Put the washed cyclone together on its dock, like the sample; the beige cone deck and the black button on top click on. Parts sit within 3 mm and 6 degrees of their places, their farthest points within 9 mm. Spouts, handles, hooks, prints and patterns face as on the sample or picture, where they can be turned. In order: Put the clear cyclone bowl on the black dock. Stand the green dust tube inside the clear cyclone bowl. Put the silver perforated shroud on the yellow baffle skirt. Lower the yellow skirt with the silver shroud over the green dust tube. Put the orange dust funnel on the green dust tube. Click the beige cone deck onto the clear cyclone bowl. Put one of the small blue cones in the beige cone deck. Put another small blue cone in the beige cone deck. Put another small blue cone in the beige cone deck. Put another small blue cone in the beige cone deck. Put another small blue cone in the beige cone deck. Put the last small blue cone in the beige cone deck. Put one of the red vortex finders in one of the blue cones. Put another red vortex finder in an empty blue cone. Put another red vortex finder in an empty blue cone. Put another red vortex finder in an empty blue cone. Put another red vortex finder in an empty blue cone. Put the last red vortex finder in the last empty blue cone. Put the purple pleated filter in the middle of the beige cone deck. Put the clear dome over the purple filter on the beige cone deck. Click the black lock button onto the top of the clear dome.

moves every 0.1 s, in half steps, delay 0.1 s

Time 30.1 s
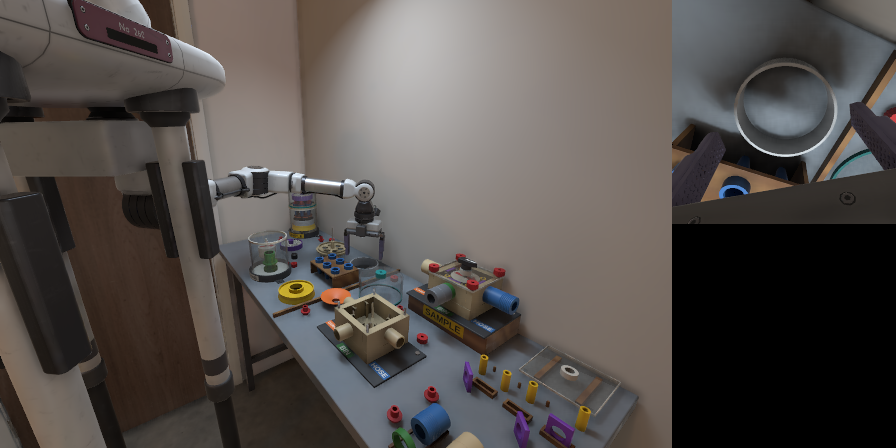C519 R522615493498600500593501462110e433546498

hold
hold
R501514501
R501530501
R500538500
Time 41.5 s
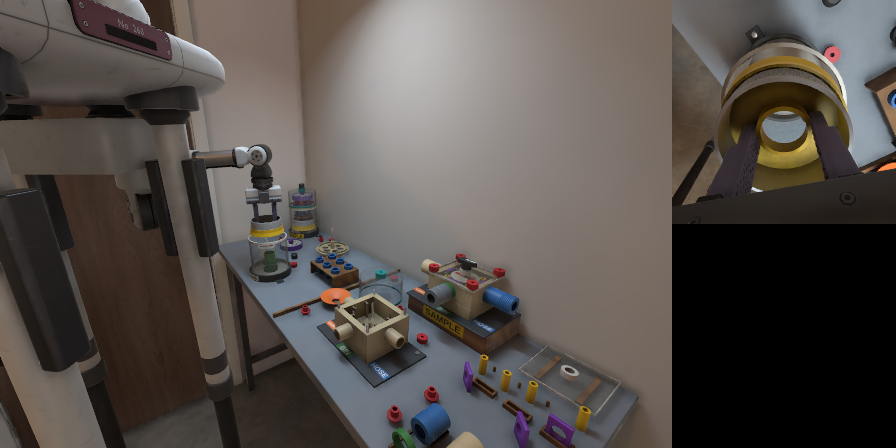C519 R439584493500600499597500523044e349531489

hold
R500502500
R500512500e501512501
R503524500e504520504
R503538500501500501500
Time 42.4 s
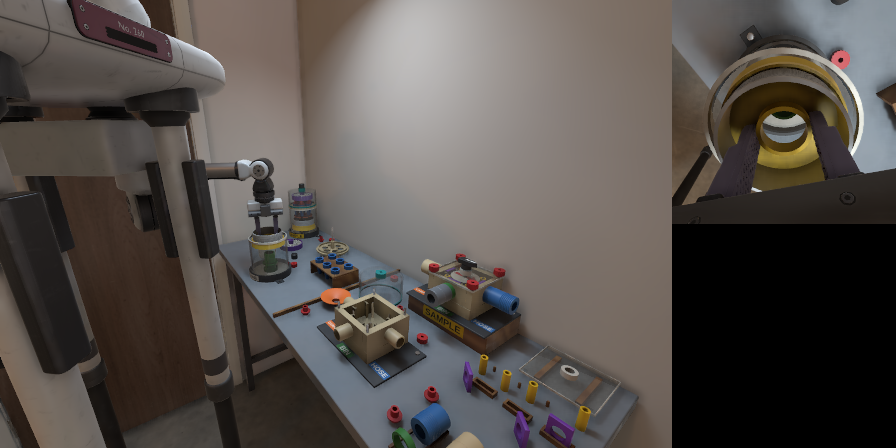C519 R439598493499600499597501524044e349539490

R500550500
R500536500
R500530500
R500530500
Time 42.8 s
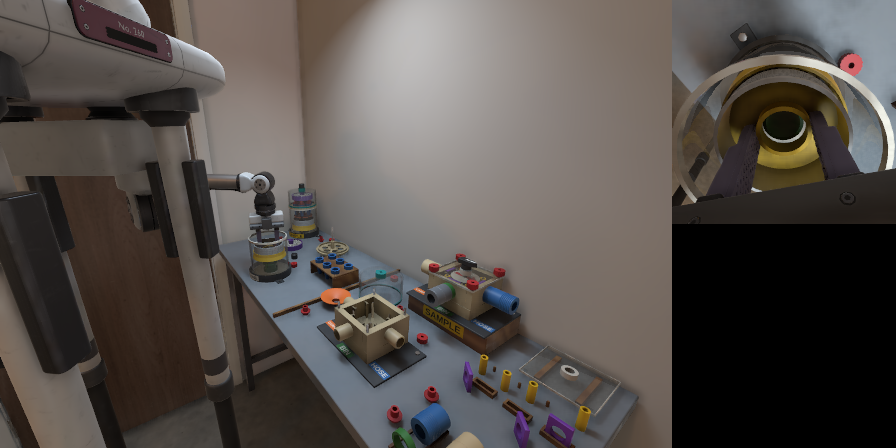C519 R439607493499600499597501524044e349543490

R500532500
R500528500
R500524500
R499516499
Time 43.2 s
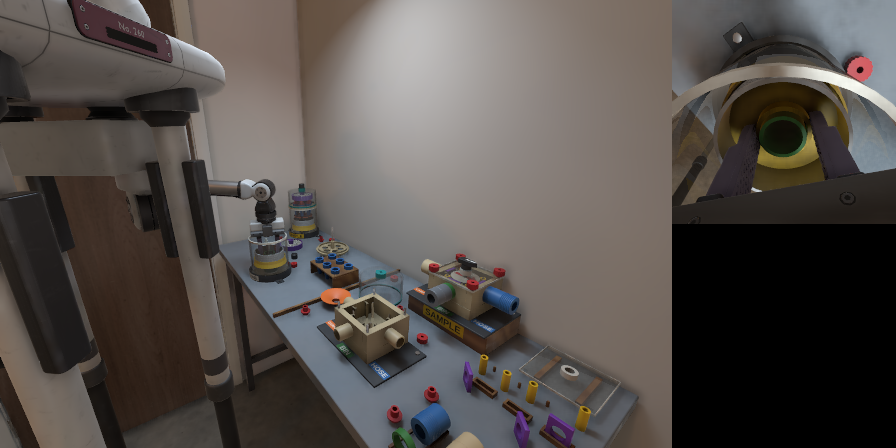C519 R439613493499600500597501524044e350546490

R500510500
R500504500
hold
hold
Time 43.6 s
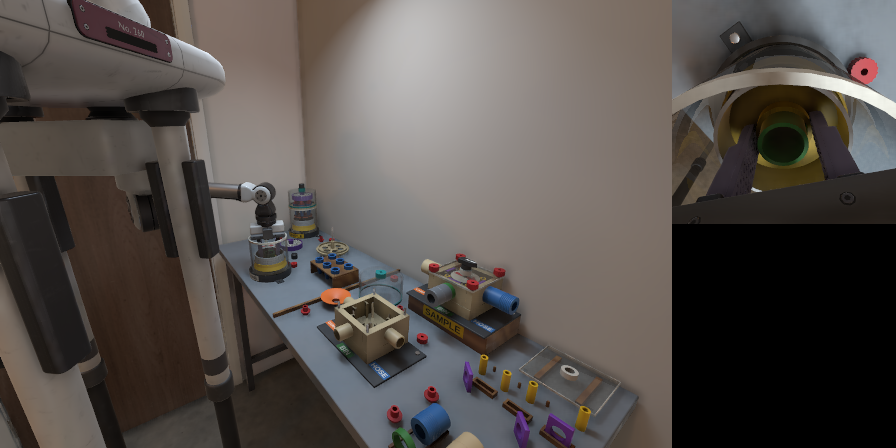C519 R439614493499600500597501524044e350547490

R500500500500500500510
R500500500500500500509
hold
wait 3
R500488500
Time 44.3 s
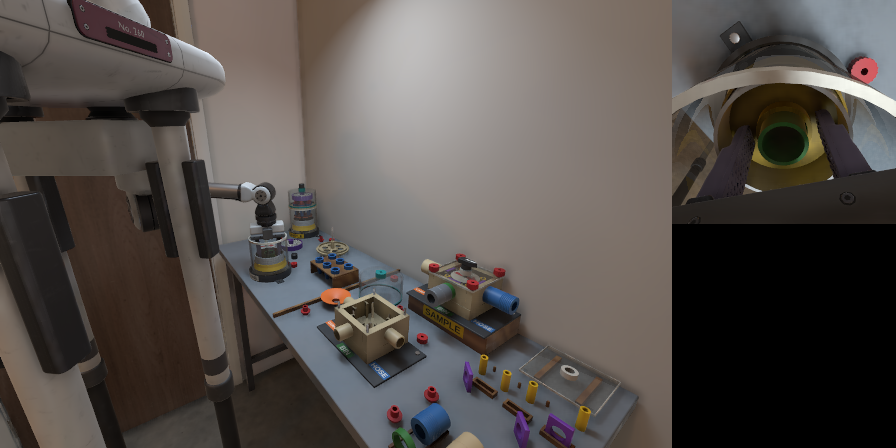C519 R439614493499600500597501524054e350546490

R500468500
R500440500
R500412500
R500404500500498500500e497460497
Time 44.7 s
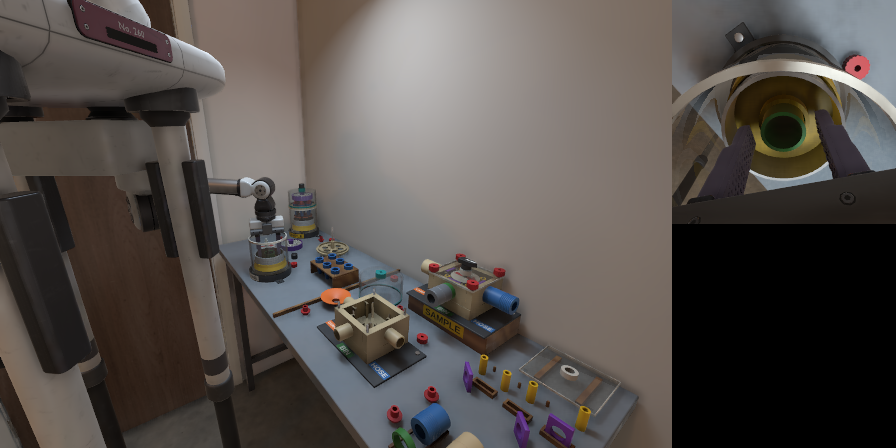C519 R439606493499600500597501524053e349540490

R500416500500496500500
R513436490500494500500
R535450470500492500500
R557468447500490500540
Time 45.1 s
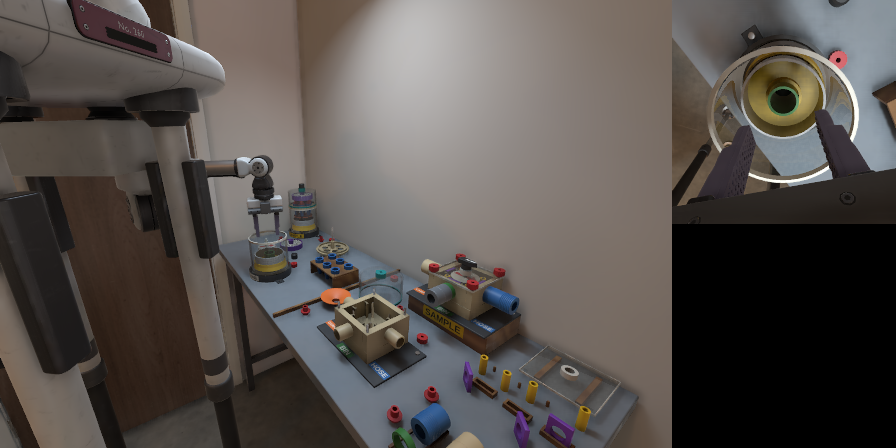C519 R441590492500600500596500527053e352534491

R575492431500488500540
R584516425497486500540
R585532424497486500540
R584540425499486499529
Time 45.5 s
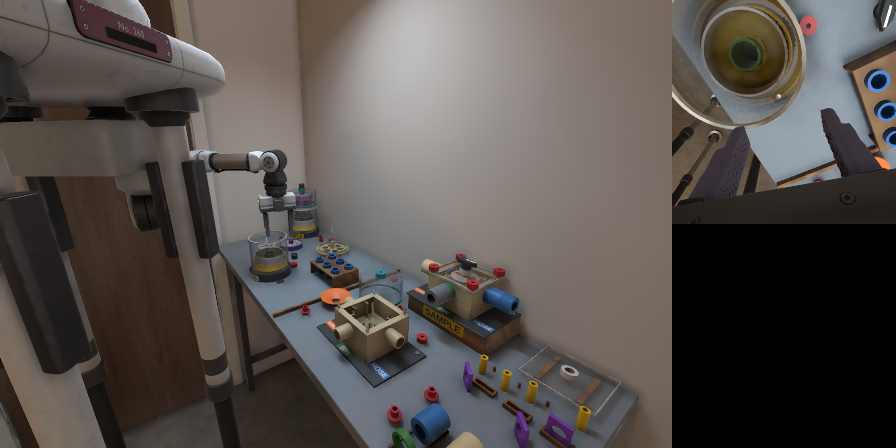C519 R456589478499600499594501535078e371531499

R582544426500486500500
R581548428500484500500
R581550428499484499500
R579550429500484497500
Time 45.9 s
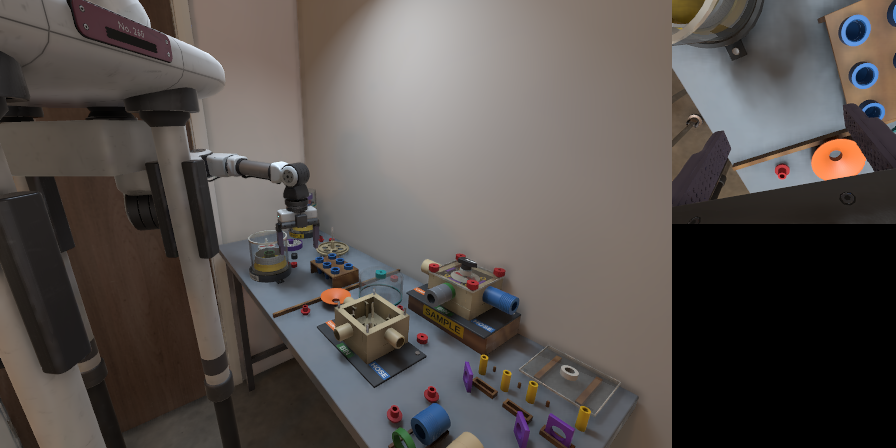C519 R473598463498600500589502545100e396533504

R579550429500484497500e617532497
R578550431500484500500e616534490
R574550435499484499500e606536483
R560546447499486499500
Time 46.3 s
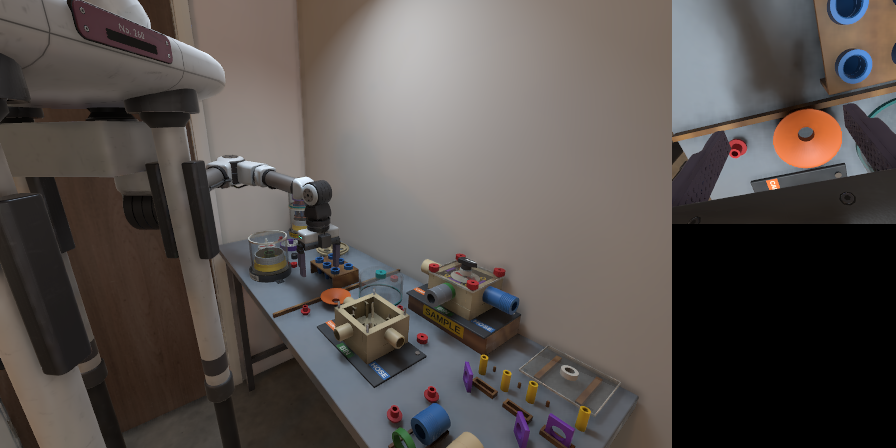C519 R489609448498600500583502555100e421539502

R539542465501488499500
R520528483501492499500
R508512494
R503502500
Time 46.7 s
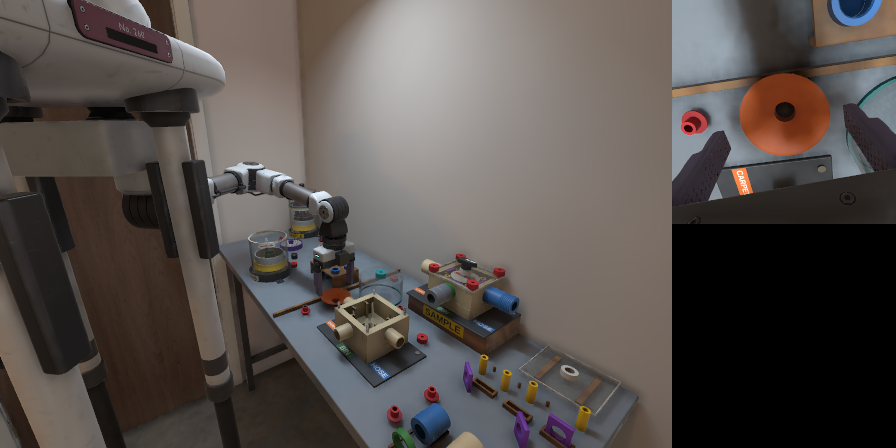C519 R496616442499600500579501561100e429543500

R500500500
hold
R500508500
R500522500
R500532500
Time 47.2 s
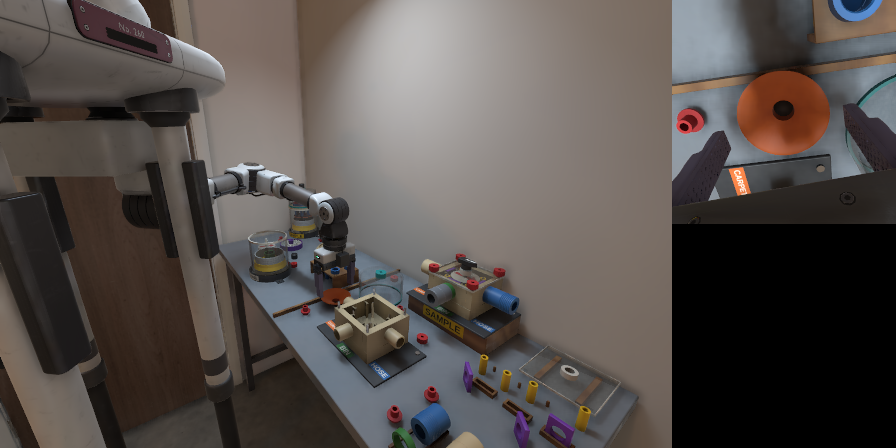C519 R497618442499600500579500561100e429544499

R500534500
R500526500
R499518499
R500508500
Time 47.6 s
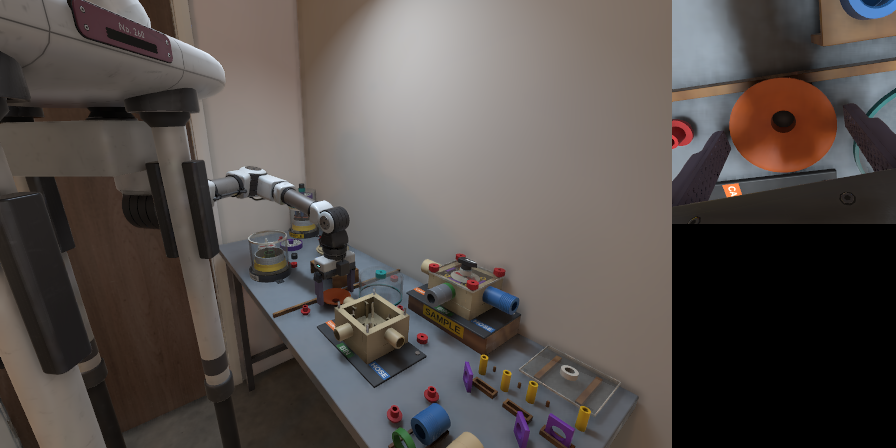C519 R496624442499600500579501561100e429546499

hold
hold
R500500500500500500484
hold
hold
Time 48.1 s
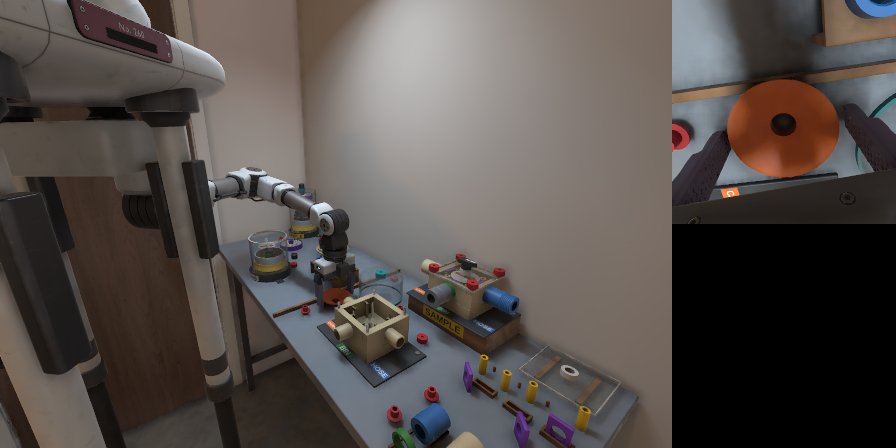C519 R496624442499600500579500561099e429547499

hold
hold
hold
R500486500500500500496
R499470501
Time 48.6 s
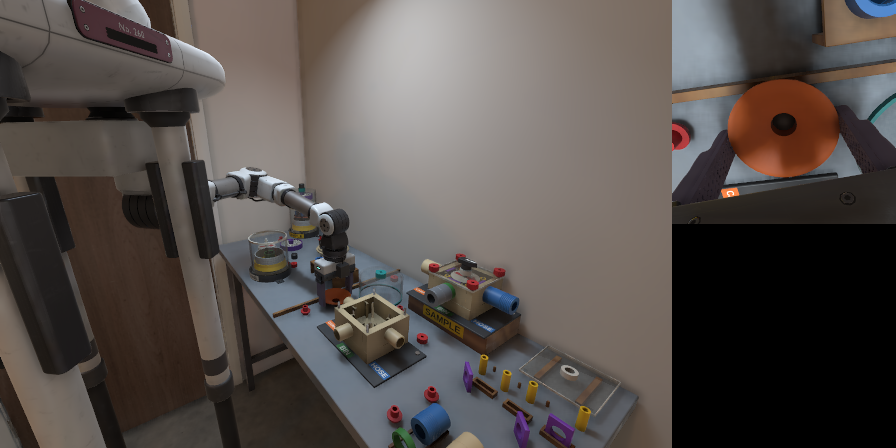C519 R496624442499600500579501561087e429546499

R493450507
R483438514500502500500
R471426527500504500500
R458422537
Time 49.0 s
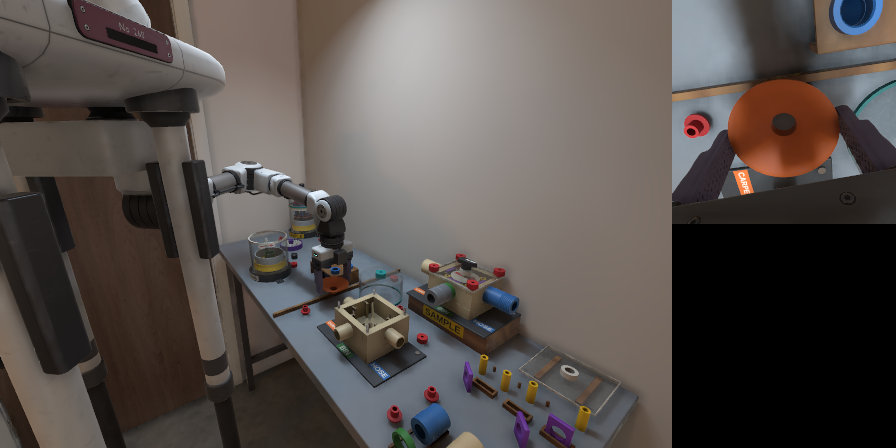C519 R493611445500600500580500560087e424539501

R444422549500504500500
R435428559e397468514
R426436565500504503500
R422446569
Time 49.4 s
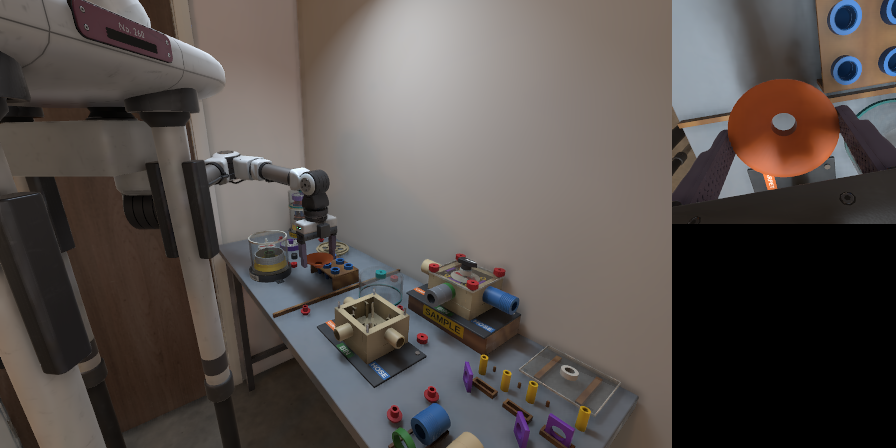C519 R481596456500600500581500558087e404532504

R419454572500504503500
R416460575
R415466576500502500500
R415470576500502500500
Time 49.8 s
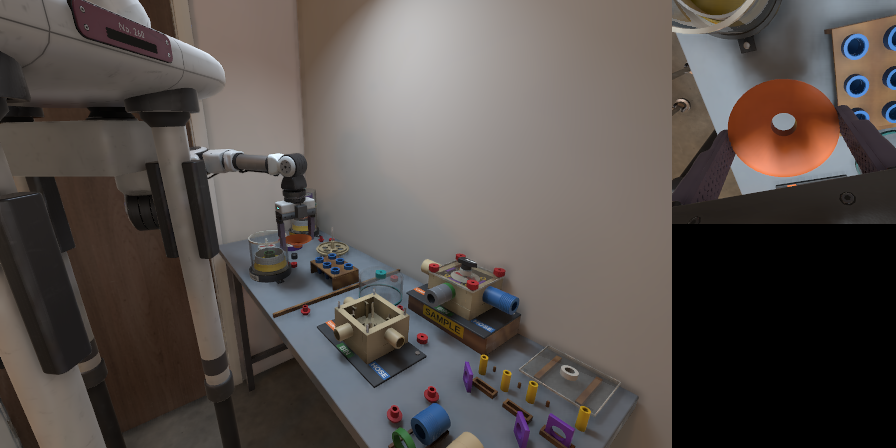C519 R464587471500600499583501556087e378529501

R415476576500504500500
R416482575
R423490568501504501500
R433498558
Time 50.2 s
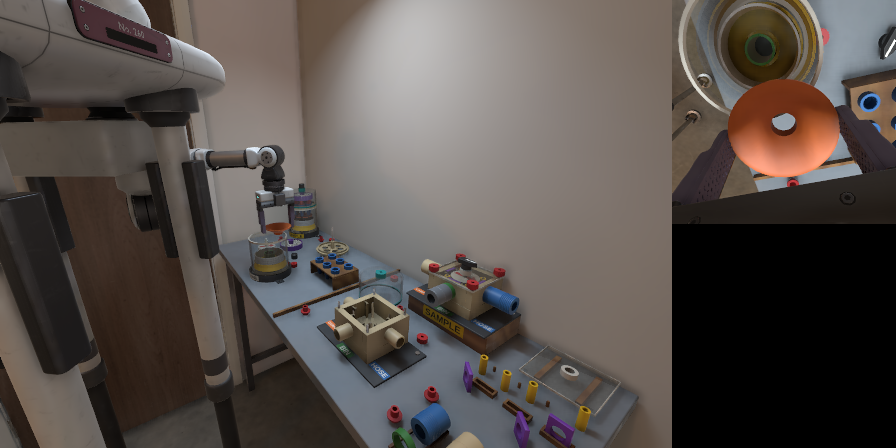C519 R447583486500600499584501554087e356531493

R451510545501502501500
R468518530500502500500
R485516513
hold
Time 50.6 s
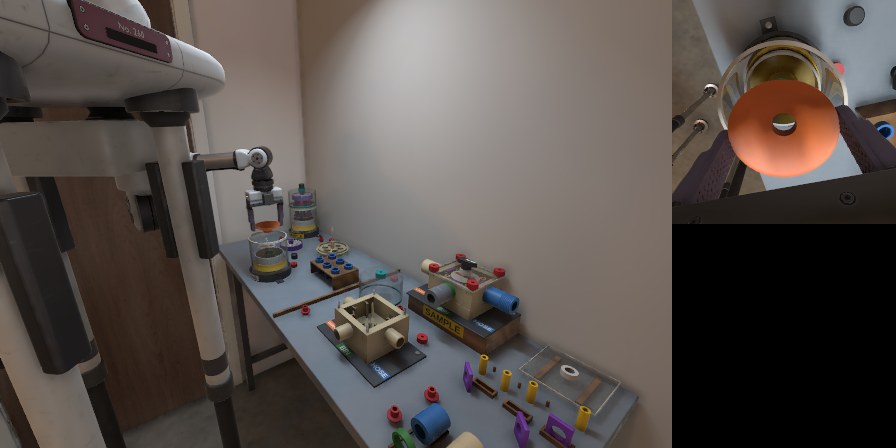C519 R439586493500600499585500553087e349534489

hold
hold
R503514500
R503530500
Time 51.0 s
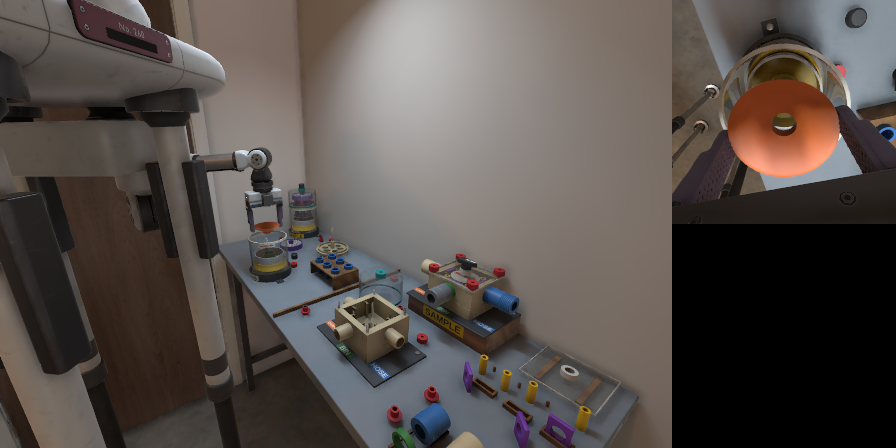C519 R439587493500600499585500553087e349534489

R501544499
R500548500e503532503
R500552500
R500552500
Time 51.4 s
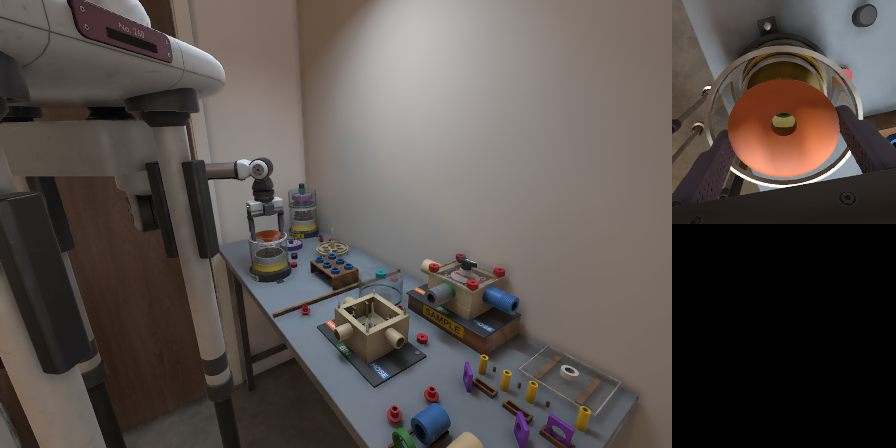C519 R439597493500600499585501553087e349540489

R500544500
R500534500
R500526500
R500520500
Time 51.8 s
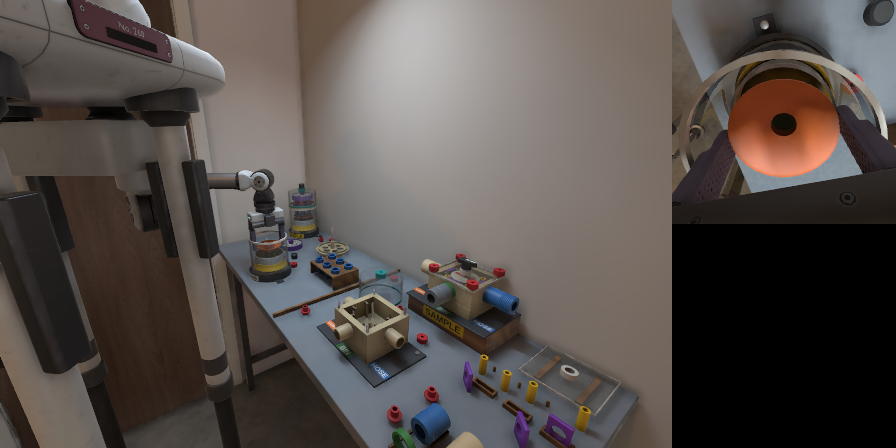C519 R439605493500600499585501553087e349544489

R500514500
R500510500
hold
hold
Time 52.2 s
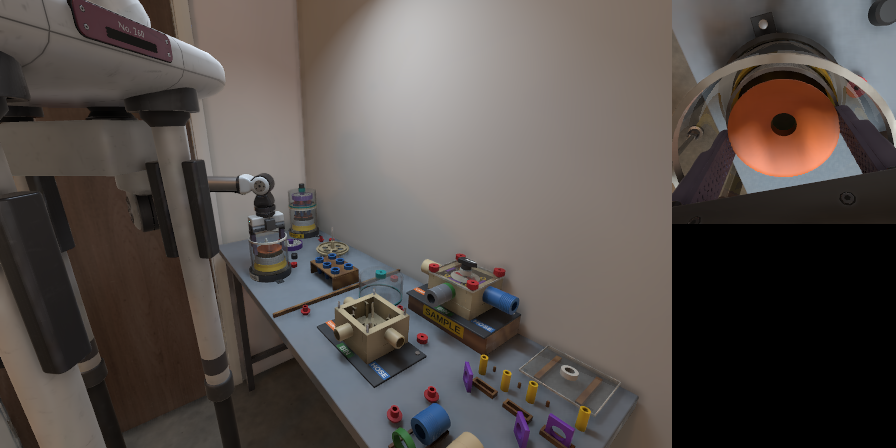C519 R439607493500600499585500553087e349545489

hold
R500500500499500501510
R500500500499500501504
hold
hold
